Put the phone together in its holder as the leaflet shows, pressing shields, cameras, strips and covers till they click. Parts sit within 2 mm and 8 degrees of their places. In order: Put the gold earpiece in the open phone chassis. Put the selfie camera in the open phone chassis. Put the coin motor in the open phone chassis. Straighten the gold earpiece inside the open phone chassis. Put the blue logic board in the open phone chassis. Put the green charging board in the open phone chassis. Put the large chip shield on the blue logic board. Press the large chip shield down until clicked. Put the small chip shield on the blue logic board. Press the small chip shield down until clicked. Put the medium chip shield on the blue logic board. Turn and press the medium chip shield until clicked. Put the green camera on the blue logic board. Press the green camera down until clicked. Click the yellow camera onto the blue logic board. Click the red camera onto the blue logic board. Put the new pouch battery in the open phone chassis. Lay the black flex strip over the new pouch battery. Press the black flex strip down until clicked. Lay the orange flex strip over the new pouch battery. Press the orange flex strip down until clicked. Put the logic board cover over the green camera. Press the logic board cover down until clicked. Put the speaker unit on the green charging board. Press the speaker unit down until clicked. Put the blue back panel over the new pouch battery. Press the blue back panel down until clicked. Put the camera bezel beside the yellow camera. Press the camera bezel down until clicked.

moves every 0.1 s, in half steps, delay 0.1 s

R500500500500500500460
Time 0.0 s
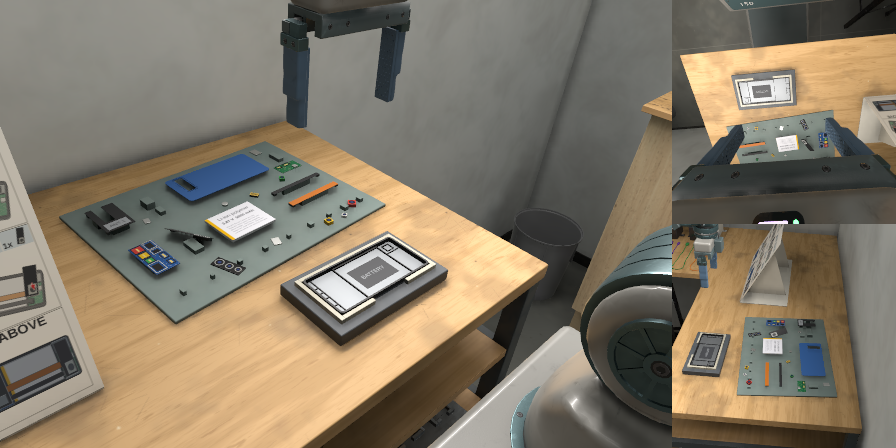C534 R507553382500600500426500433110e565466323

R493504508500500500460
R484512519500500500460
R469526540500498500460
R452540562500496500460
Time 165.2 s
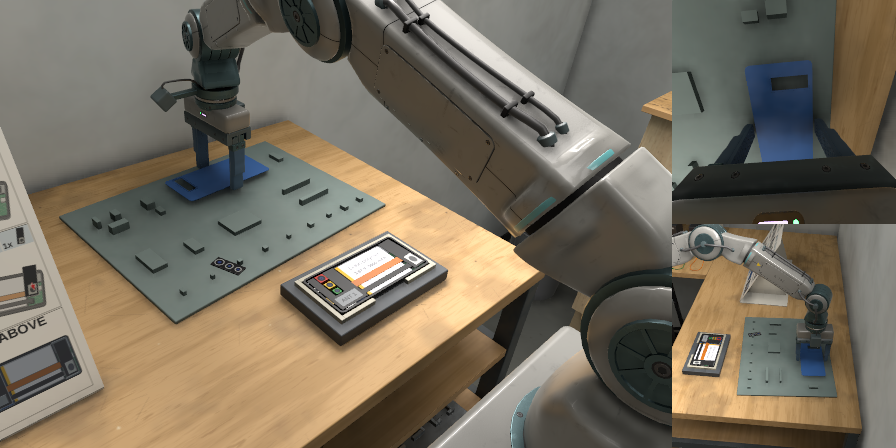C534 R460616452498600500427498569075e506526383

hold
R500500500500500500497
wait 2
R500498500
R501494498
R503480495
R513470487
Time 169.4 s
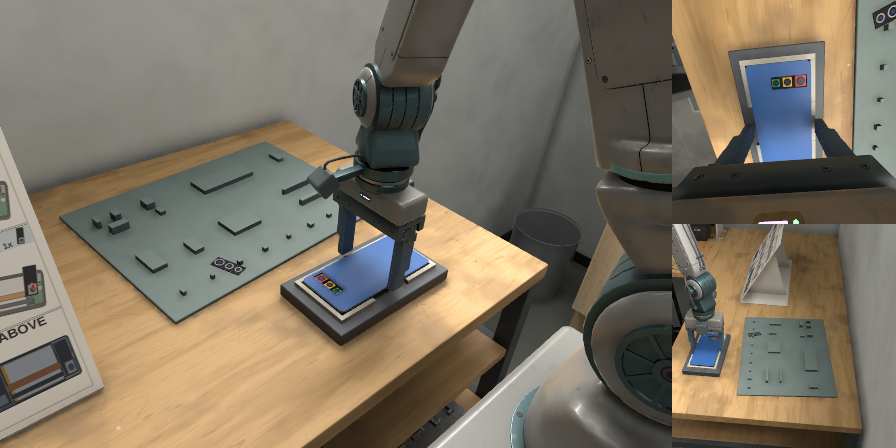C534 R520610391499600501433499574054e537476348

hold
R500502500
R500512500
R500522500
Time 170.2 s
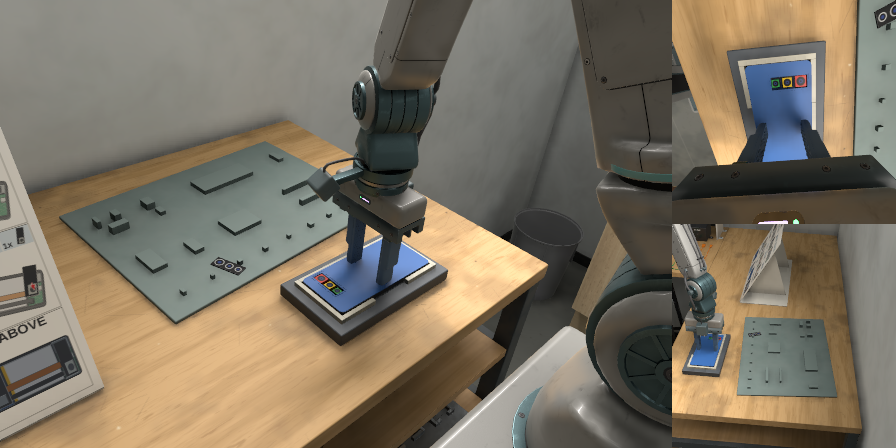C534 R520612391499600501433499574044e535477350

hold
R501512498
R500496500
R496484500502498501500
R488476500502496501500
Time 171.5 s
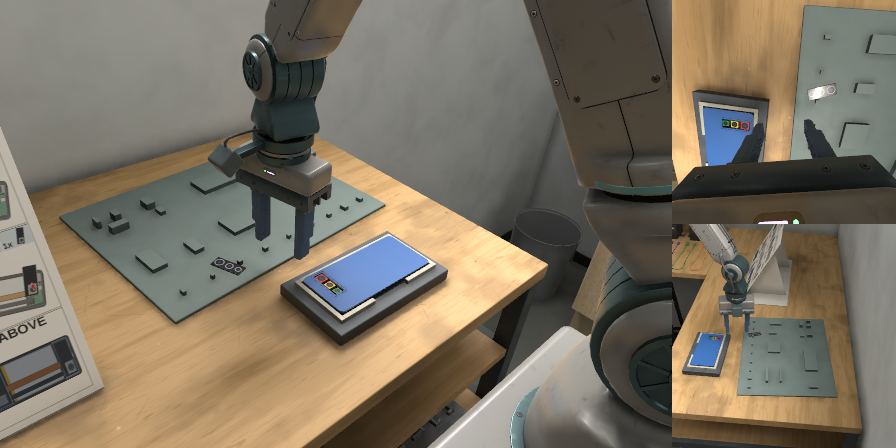C534 R485606394499600500415499553053e521483348

R436524506500486500500
R463526504500492500500
R485518502501496503500
R496508502501498503500
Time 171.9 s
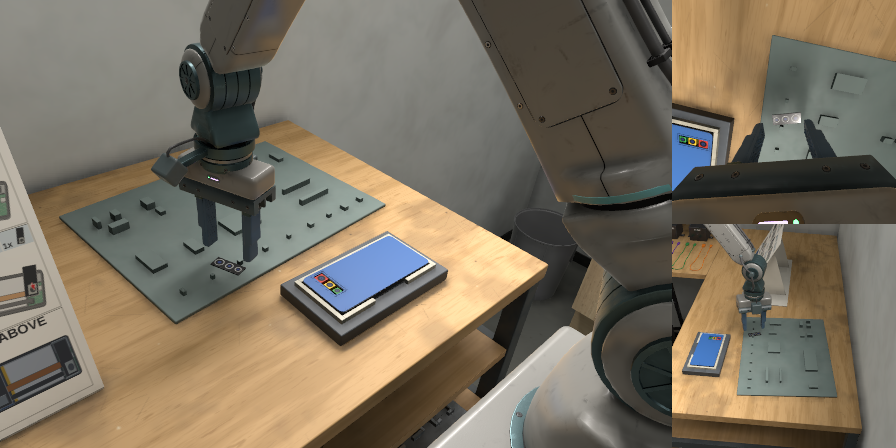C534 R473611395500600499411500545053e514489351

hold
hold
R500512500
R502522501
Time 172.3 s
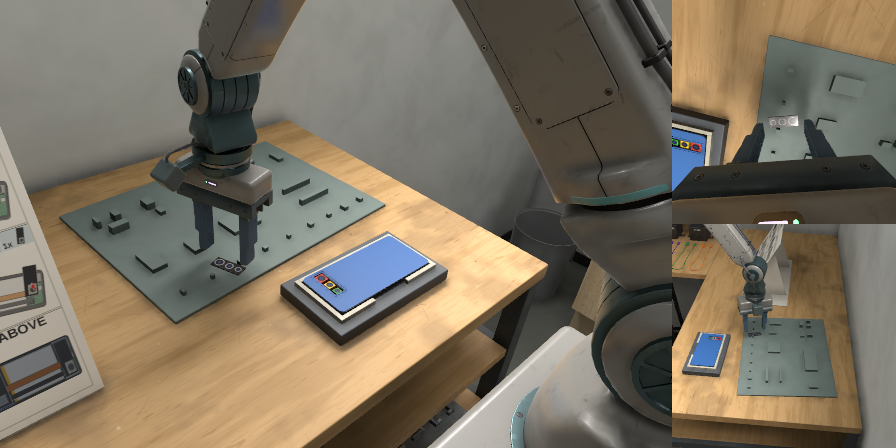C534 R473612395499600499410499545053e514489351

R502526501
R500524500
R501514498
R500506500
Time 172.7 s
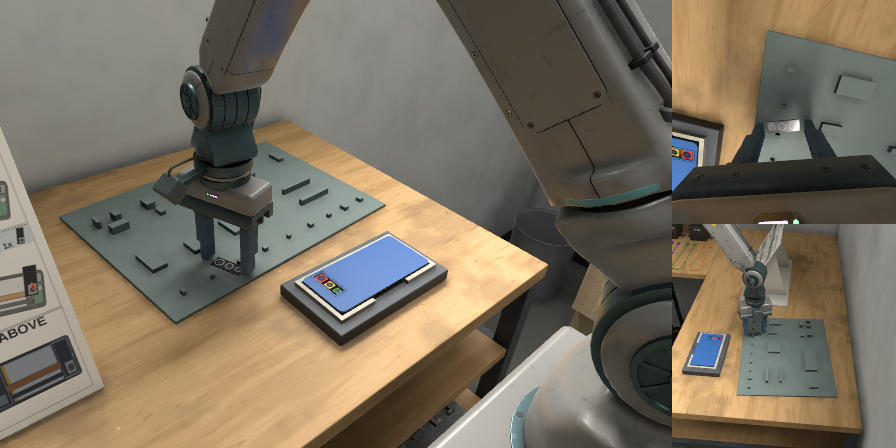C534 R473617395499600499410499545053e512491353

hold
R500500500500500500489
hold
hold
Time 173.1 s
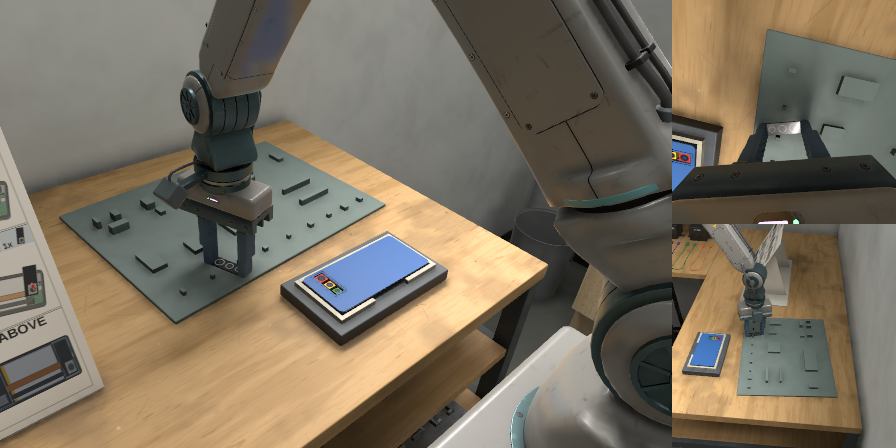C534 R473617395499600499410499545044e512491353

R502500501500500500497
hold
R500500500
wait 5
R500494500
R502488501
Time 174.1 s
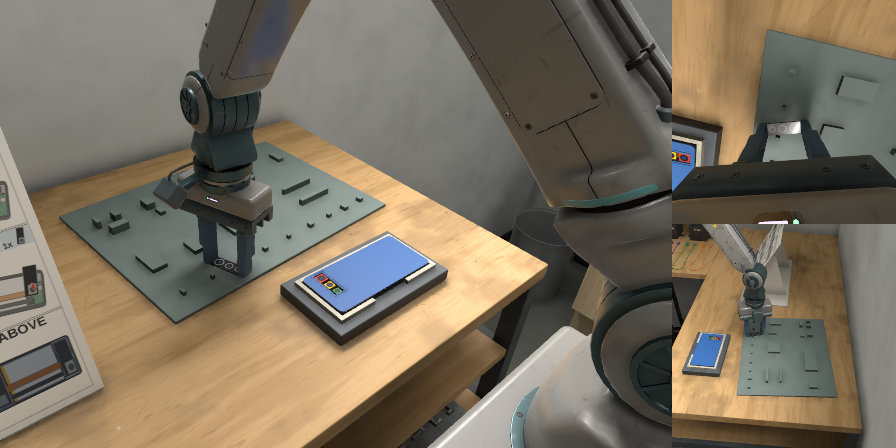C534 R473617395499600499410499545044e512491353

R503478499500502500500
R510470494500506500500
R529464487500510500500
R551466481500516500500
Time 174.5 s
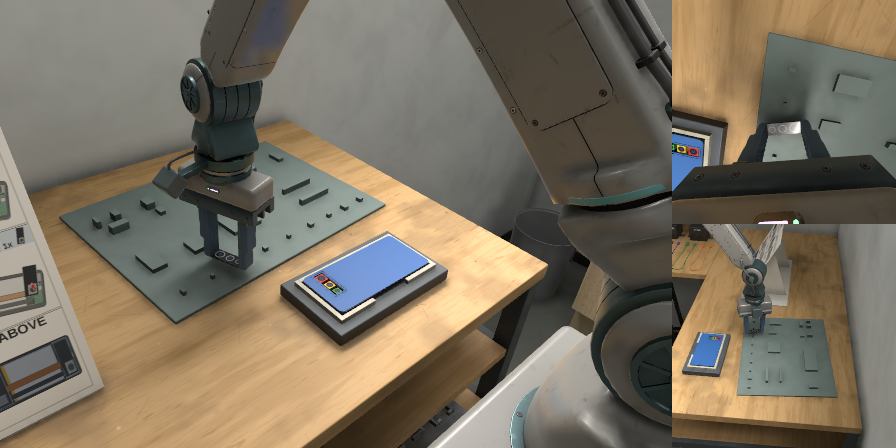C534 R475612394499600499412499547044e516487350

R575476475500524500500
R592488466500530500500
R601498463501532498500
R597502462499530497500
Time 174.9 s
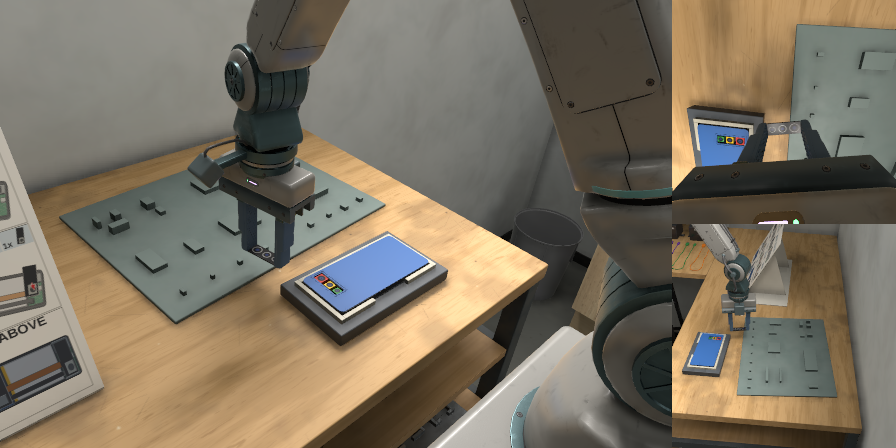C534 R492608388498600500422499563044e527479344

R576508471499524497500
R552510482500516500500
R527508490
R509504496
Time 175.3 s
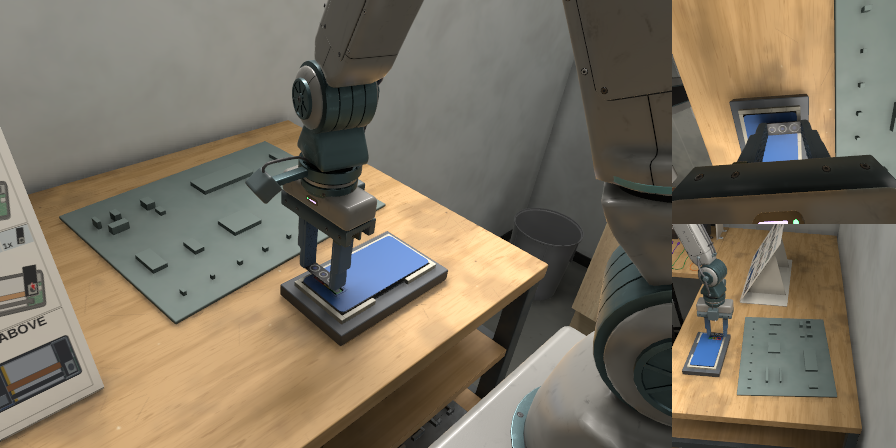C534 R506609383499600500433499574044e532476343

hold
hold
hold
R500502500
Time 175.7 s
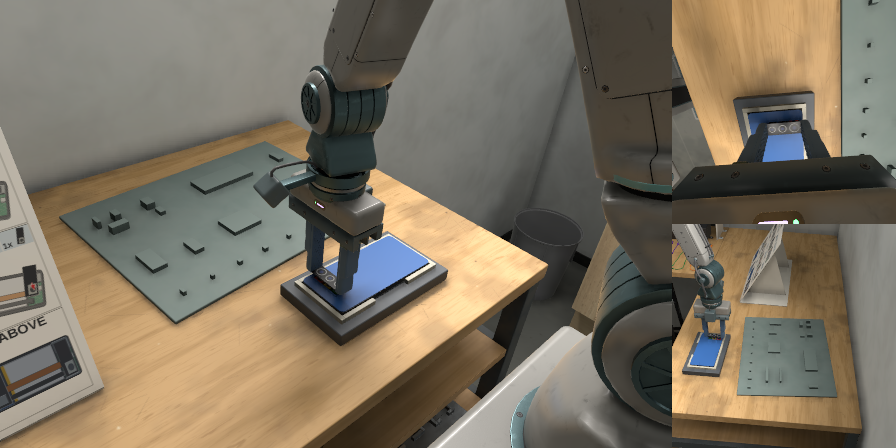C534 R507609383499600500433499574044e532476343

R499504502500502500500
R501508503
R501508503
R500506500
